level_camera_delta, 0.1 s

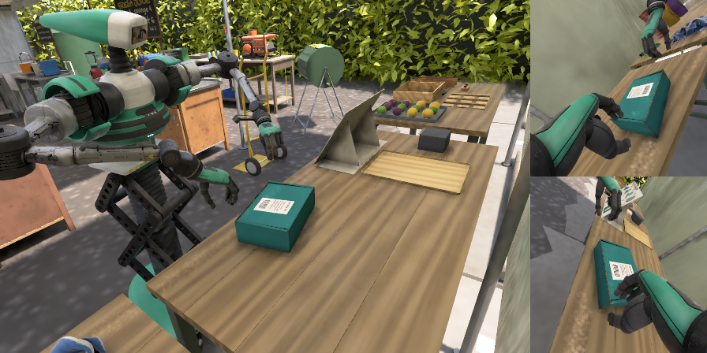R -175 465 760, 3 100 0, 86 -3 52, 33, tips 15 23 125, 21 71 125, 4 71 125, -13 72 122, -28 74 109. L -20 464 1053, 11 92 -38, -28 39 88, 41, tips 15 -19 124, 24 -75 125, 7 -76 125, -10 -40 66, -22 -39 60. Base. Camera 618, -4 46 89, 100 9 0

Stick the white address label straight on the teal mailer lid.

R474492478500497502508t500496500i500504500m500504500r500503500l500504500 L495493534499502501507t500504500i500496500m500497500r500500500l500500500 B500500500
